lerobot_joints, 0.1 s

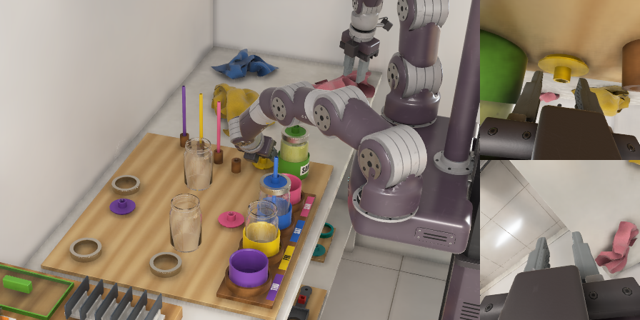R joints 58 3 31 114 -1 23 -120, 236 -476 246, 8 -14 -99, 88 -46 13, 34. L joints -40 82 14 40 72 39 66, 438 -309 45, -9 -71 -70, 99 -13 0, 46. Torso joints 745. Base. Camera -24 1515 1211, 24 -81 -53, -96 -29 2
{"right_j1.pos": 58.3, "right_j2.pos": 3.1, "right_j3.pos": 30.8, "right_j4.pos": 114.1, "right_j5.pos": -0.7, "right_j6.pos": 22.7, "right_j7.pos": -119.8, "right_grip.pos": 36, "left_j1.pos": -40.5, "left_j2.pos": 82.1, "left_j3.pos": 14.5, "left_j4.pos": 40.3, "left_j5.pos": 71.9, "left_j6.pos": 38.9, "left_j7.pos": 65.6, "left_grip.pos": 49, "t1.pos": 744.8, "forward.pos": 0.0, "left.pos": 0.0, "turn_left.pos": 0.0}

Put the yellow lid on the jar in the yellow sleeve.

{"right_j1.pos": 58.3, "right_j2.pos": 3.1, "right_j3.pos": 30.8, "right_j4.pos": 114.1, "right_j5.pos": -0.7, "right_j6.pos": 22.7, "right_j7.pos": -119.8, "right_grip.pos": 36, "left_j1.pos": -40.4, "left_j2.pos": 83.6, "left_j3.pos": 13.7, "left_j4.pos": 39.3, "left_j5.pos": 71.5, "left_j6.pos": 39.0, "left_j7.pos": 66.1, "left_grip.pos": 16, "t1.pos": 744.9, "forward.pos": -0.1, "left.pos": -0.1, "turn_left.pos": 0.0}
